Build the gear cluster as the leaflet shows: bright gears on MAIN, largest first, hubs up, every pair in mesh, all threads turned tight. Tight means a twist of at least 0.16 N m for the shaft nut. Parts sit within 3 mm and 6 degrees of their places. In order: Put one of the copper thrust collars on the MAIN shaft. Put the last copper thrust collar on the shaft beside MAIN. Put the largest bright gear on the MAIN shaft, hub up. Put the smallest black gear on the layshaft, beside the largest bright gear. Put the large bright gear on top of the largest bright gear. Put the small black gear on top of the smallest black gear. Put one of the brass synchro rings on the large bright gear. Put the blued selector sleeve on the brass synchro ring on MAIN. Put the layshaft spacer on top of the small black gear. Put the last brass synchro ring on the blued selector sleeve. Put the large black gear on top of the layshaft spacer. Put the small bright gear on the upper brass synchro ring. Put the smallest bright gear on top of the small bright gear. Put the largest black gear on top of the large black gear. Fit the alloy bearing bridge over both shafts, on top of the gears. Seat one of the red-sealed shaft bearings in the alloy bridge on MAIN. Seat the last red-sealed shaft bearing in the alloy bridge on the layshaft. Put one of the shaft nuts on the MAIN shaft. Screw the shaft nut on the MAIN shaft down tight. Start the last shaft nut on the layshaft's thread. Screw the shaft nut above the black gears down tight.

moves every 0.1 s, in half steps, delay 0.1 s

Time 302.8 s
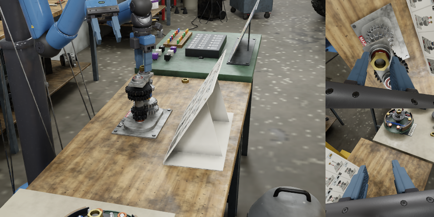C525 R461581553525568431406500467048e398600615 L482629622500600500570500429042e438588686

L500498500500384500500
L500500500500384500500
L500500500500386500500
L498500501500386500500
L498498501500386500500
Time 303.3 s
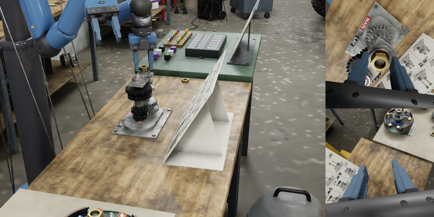C525 R461581553525568431406500467048e398600615 L482629622500600500596500529042e438588686

L500498500500386500500
L500500500500384500500
L501500502498384501500
L501500502498384501500
L500500500500386500500
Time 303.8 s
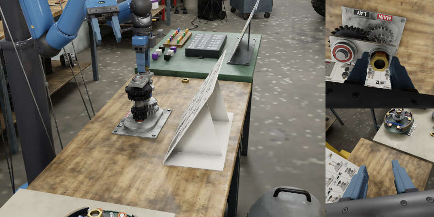C525 R461581553525568431406500467048e398600615 L482628622500600500518500598042e438588686

L500500500500386500500
L500498500500386500500
L500498500500384500500
L500500500500384500500
L498500501500394500460
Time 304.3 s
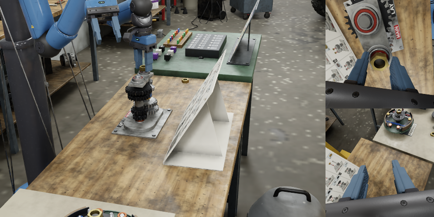C525 R461581553525568431406500467048e398600615 L482628622500600500421500561042e438588686

L498500501500434500460
L500500500500476500460
hold
L500498500
L500498500500500500469
